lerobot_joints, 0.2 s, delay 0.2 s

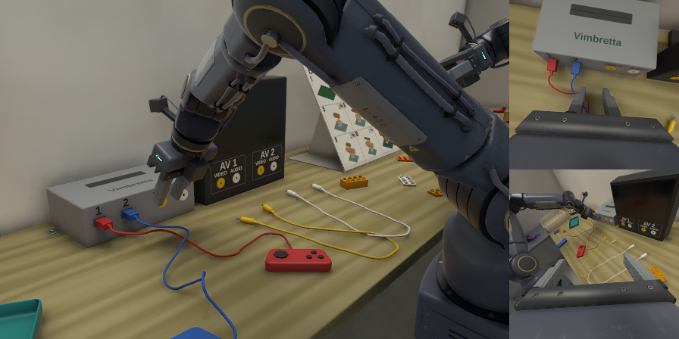R joints 5 -10 -2 128 53 59 90, 343 -99 270, 29 86 -42, 85 -44 -30, 110. L joints 57 35 54 100 105 -42 42, 549 387 85, 49 10 -87, 20 -98 0, 31. Torso joints 427. Camera -126 736 365, 74 -61 -29, -63 -77 1
{"right_j1.pos": 4.9, "right_j2.pos": -10.0, "right_j3.pos": -1.9, "right_j4.pos": 127.8, "right_j5.pos": 53.1, "right_j6.pos": 59.1, "right_j7.pos": 90.1, "right_grip.pos": 100, "left_j1.pos": 56.8, "left_j2.pos": 34.7, "left_j3.pos": 54.0, "left_j4.pos": 99.6, "left_j5.pos": 105.4, "left_j6.pos": -41.7, "left_j7.pos": 41.6, "left_grip.pos": 28, "t1.pos": 426.8}

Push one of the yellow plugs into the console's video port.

{"right_j1.pos": 4.9, "right_j2.pos": -10.0, "right_j3.pos": -1.9, "right_j4.pos": 127.7, "right_j5.pos": 53.1, "right_j6.pos": 59.1, "right_j7.pos": 90.1, "right_grip.pos": 100, "left_j1.pos": 45.3, "left_j2.pos": 29.9, "left_j3.pos": 50.3, "left_j4.pos": 112.5, "left_j5.pos": 97.0, "left_j6.pos": -45.4, "left_j7.pos": 70.5, "left_grip.pos": 28, "t1.pos": 426.8}
